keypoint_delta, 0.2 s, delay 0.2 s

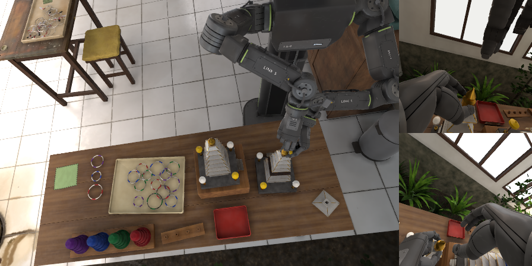R 187 845 339, 0 100 0, -34 0 -94, 34, tips 13 16 105, 20 62 105, 5 63 106, -8 33 56, -18 33 50. L 189 952 342, -76 57 -32, -39 0 92, 8, tips 12 -27 103, 12 -57 105, 6 -38 52, -8 -35 47, -18 -35 43. Base. Camera 2073, -12 90 41, 99 14 0

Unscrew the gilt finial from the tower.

R500521499510500497492501506t500500500i500500500m500500500r500500500l500500501 L503500493496499516496499506t500501499i500496500m500500500r500500500l501501501 B500500500
